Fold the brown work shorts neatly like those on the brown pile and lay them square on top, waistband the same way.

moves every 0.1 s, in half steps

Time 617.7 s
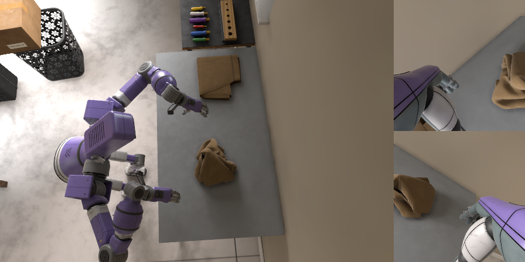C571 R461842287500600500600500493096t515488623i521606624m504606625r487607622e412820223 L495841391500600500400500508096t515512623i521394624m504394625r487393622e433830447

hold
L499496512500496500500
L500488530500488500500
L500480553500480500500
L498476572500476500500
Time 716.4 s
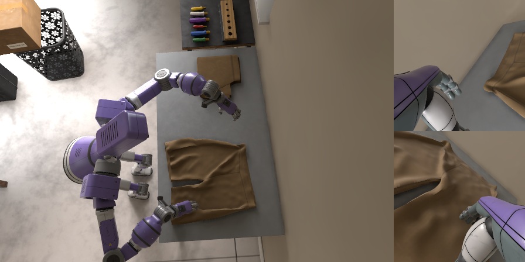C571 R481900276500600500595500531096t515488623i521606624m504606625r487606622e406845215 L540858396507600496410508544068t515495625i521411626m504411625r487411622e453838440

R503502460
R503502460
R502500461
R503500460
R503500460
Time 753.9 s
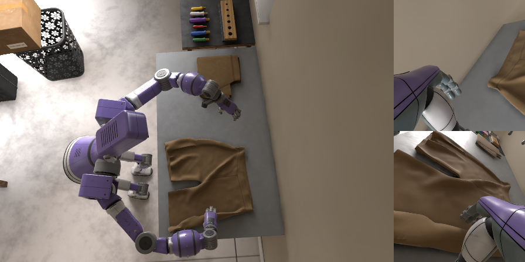C571 R513898259499600491510509599096t515488623i521606624m504606625r487607622e442840234 L540858396507600496410508544068t515495625i521411626m504411625r487411622e453838440

R500504500
R500506500
R500506500
hold
R500504500
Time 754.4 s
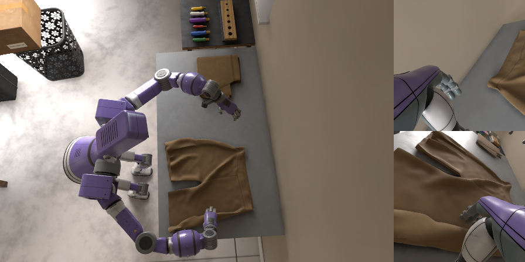C571 R512899259500600491510509599096t515488623i521606624m504606625r487607622e442841234 L540858396507600496410508544068t515495625i521411626m504411625r487411622e453838440

R500504500
R500506500
hold
R500504500
R498506499
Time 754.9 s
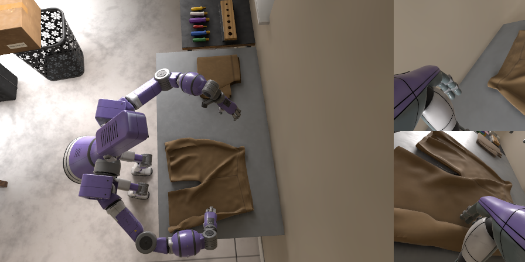C571 R512900259499600491510509599096t515488623i521606624m504606625r487607622e442841234 L540858396507600496410508544068t515495625i521411626m504411625r487411622e453838440

R498506499
R501504498
R501504498
R500506500
R500500500m499500501
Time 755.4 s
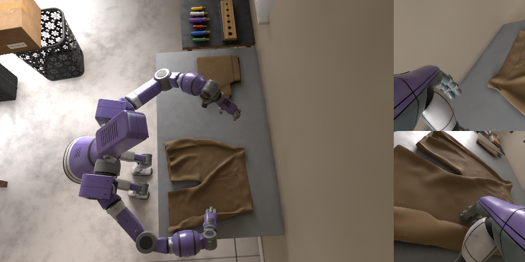C571 R512901259500600492510508599096t515488623i521606624m504606625r487607622e442842234 L540858396507600496410508544068t515495625i521411626m504411625r487411622e453838440

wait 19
Rm500500499
hold
hold
hold
Rm500500501
hold
hold
R498500499
R498498499
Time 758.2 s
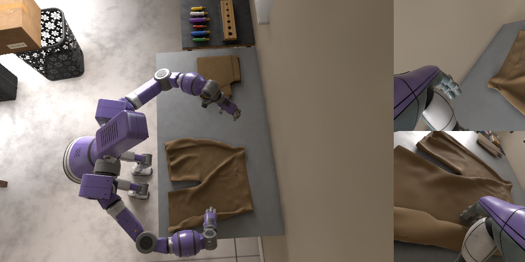C571 R512901259500600492510508599096t515488623i521606624m504606625r487607622e442842234 L540858396507600496410508544068t515495625i521411626m504411625r487411622e453838440

R500498493
R501498488
R501500483
R501500478
R501500476
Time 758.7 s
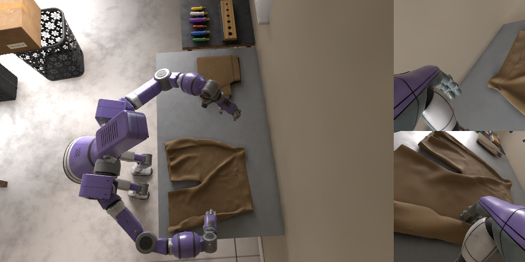C571 R512901255499600491510509599096t515488623i521606624m504607625r487607622e442842234 L540858396507600496410508544068t515495625i521411626m504411625r487411622e453838440

R502500474
R504500472
R502500471
R501500473
R501500473
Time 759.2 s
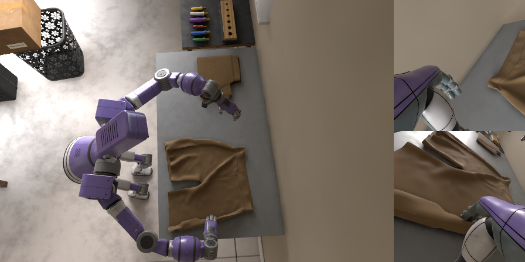C571 R513901248499600492510508599096t515488623i521606624m504607625r487607622e443842235 L540858396507600496410508544068t515495625i521411626m504411625r487411622e453838440

R502500474
R503500480
R503500487
hold
hold
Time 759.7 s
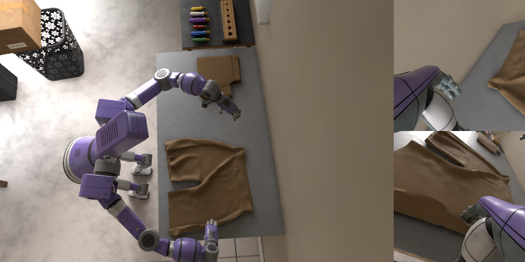C571 R513900243499600491510509599096t515488623i521606624m504607625r487607622e445842237 L540858396507600496410508544068t515495625i521411626m504411625r487411622e453838440

hold
hold
Rm500499500
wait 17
Rm500500499
hold
hold
Rm500500501
hold
R498500499
R498500493500502500500
R498500486500504500500
R497500478500506500500
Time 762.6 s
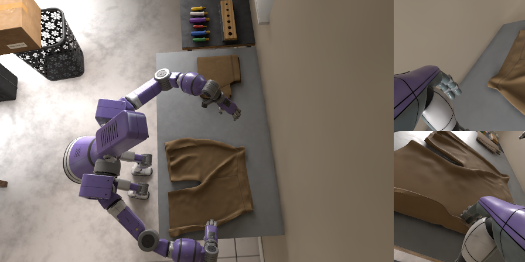C571 R513900242499600491511509599096t515488623i521606624m504607625r487607622e444842236 L540858396507600496410508544068t515495625i521411626m504411625r487411622e453838440

R495500474502508501500
R492502471500510503500m500499500
R493502470499508502500
R495500471498508499500
R496500472500508500500
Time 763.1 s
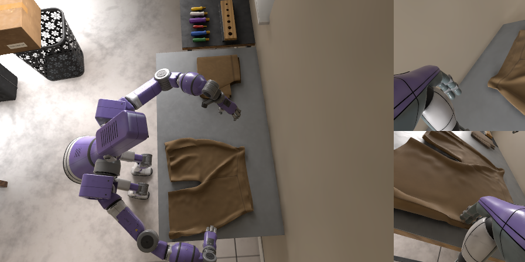C571 R512900234498600492519509598096t515488623i521606624m504606625r487607622e443842235 L540858396507600496410508544068t515495625i521411626m504411625r487411622e453838440

R495500474500506500500
R497500475500506500500
R496500479500506500500
R497500488
hold
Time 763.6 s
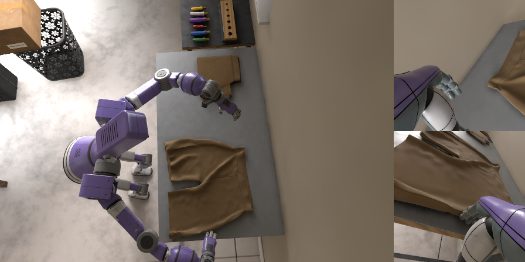C571 R510900228498600492524508597096t515488623i521606624m504606625r487607622e443842236 L540858396507600496410508544068t515495625i521411626m504411625r487411622e453838440

R501500498
hold
hold
hold
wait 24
R496484502
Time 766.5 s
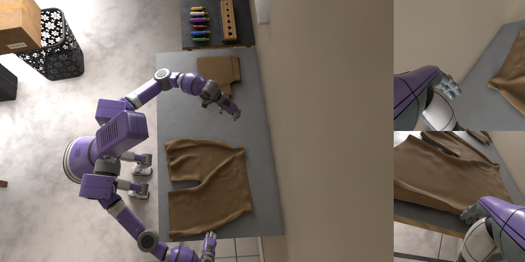C571 R511900228498600492524508597096t515488623i521606624m504606625r487607622e444842236 L540858396507600496410508544068t515495625i521411626m504411625r487411622e453838440

R492468504500498500500e480478480
R484454508
R479450511500496500500
R471458515500494500500
R461468518500494500500
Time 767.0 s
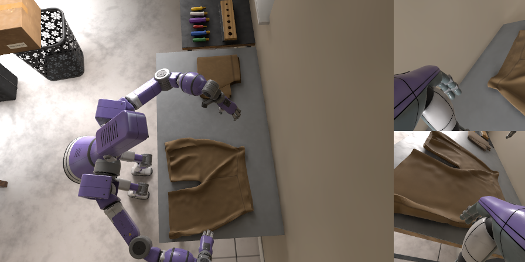C571 R506890231498600491521509597096t515488623i521606624m504606625r487607622e435837228 L540858396507600496410508544068t515495625i521411626m504411625r487411622e453838440

R447480523500494500500
R438486525
R432490526502494501500
R429494526502494501500
R430500522502494501500
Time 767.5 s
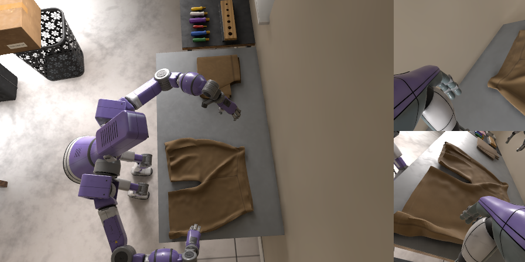C571 R489886237499600490516510598096t515488623i521606624m504606625r487607622e417836218 L540858396507600496410508544068t515495625i521411626m504411625r487411622e453838440

R431506515502494501500
R436522511502494501500
R441540508502494501500
R460548502
R480548500502498501500
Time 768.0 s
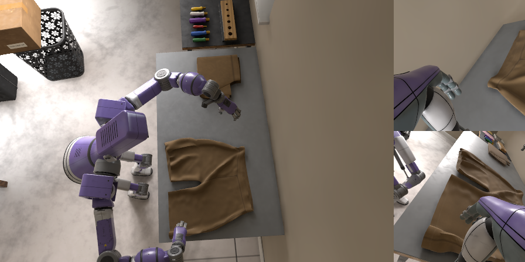C571 R474893240499600491511509599096t515488623i521606624m504606625r487607622e403836214 L540858396507600496410508544068t515495625i521411626m504411625r487411622e453838440

R493544500
R498536499
R500520497
hold
hold
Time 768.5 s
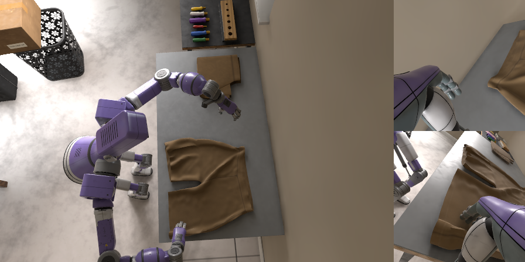C571 R473900240499600491511509599096t515488623i521606624m504606625r487607622e403838214 L540858396507600496410508544068t515495625i521411626m504411625r487411622e453838440

hold
R502500494
R503500487
R502500481e503494500
R501500476e500492500
R503500470
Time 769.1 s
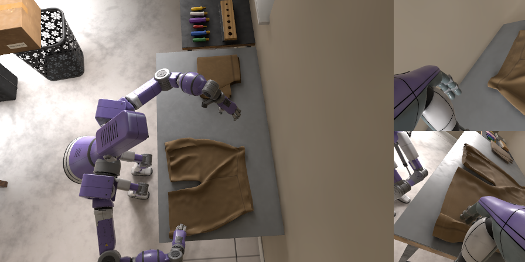C571 R473900236499600491511509599096t515488623i521606624m504606625r487607622e403837214 L540858396507600496410508544068t515495625i521411626m504411625r487411622e453838440

R503500467
R503500467
R501500466
R501500466
R503500467
